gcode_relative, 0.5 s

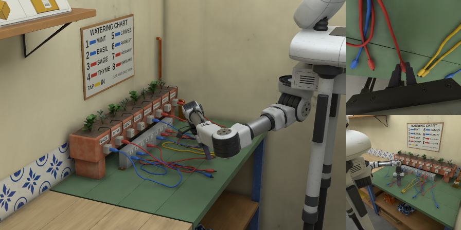R 583 7 36, -31 -17 -94, 52 -85 -1, 13. Base. Camera -127 1947 928, 39 -86 -33, -91 -41 1

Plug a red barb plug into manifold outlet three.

G91 G1 X19.8 Y7.6 Z123.2 A0.1 B-0.6 C33.2 S0.0
